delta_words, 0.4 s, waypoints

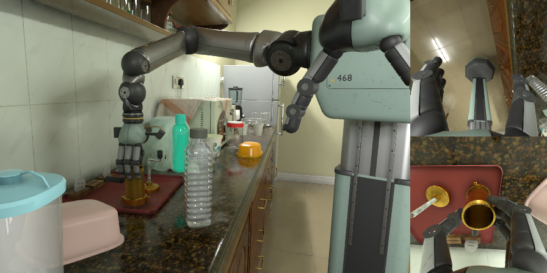R -209 245 868, -1 100 1, -12 1 -99, 50, tips 0 -34 145, 23 24 146, 0 33 146, -23 24 146. L 173 40 344, 0 100 0, -79 0 61, 126, tips 0 76 145, 23 -74 147, 0 -74 147, -23 -74 147. Base. Camera 1191, 0 16 99, 100 -1 0

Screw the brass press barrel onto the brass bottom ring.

R up 3 ccw 52 close 15t500528492i500485495m500483496r500485495 L right 1 tipaway 0 B500500500
